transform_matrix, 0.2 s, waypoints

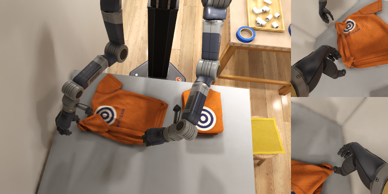R 577 -365 869, 0 0 -100, 89 -45 0, 46, tips 15 17 124, 21 77 125, 4 77 125, -12 78 122, -27 79 109. L 574 37 869, 0 0 -100, -10 99 0, 46, tips 15 -16 124, 21 -77 125, 4 -78 125, -13 -78 121, -28 -79 109. Base. Camera 797 34 1890, -38 -6 -92, -13 99 -1
right matrix: 0.454 0.891 -0.004 0.577 0.891 -0.454 -0.002 -0.365 -0.003 -0.003 -1.000 0.869; gripper: 0.046; thumb: 0.015 0.017 0.124; index: 0.021 0.077 0.125; middle: 0.004 0.077 0.125; ring: -0.012 0.078 0.122; little: -0.027 0.079 0.109
left matrix: -0.995 -0.104 -0.002 0.574 -0.104 0.995 -0.002 0.037 0.002 -0.002 -1.000 0.869; gripper: 0.046; thumb: 0.015 -0.016 0.124; index: 0.021 -0.077 0.125; middle: 0.004 -0.078 0.125; ring: -0.013 -0.078 0.121; little: -0.028 -0.079 0.109
base: 0.000 0.000 0.000

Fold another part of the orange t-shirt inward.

right matrix: 0.453 0.891 -0.005 0.577 0.891 -0.453 -0.001 -0.364 -0.003 -0.004 -1.000 0.870; thumb: 0.015 0.016 0.124; index: 0.021 0.078 0.125; middle: 0.004 0.078 0.125; ring: -0.013 0.077 0.122; little: -0.028 0.079 0.110
left matrix: -0.995 -0.104 -0.003 0.573 -0.104 0.995 -0.003 0.037 0.003 -0.002 -1.000 0.868; thumb: 0.015 -0.015 0.125; middle: 0.004 -0.078 0.126
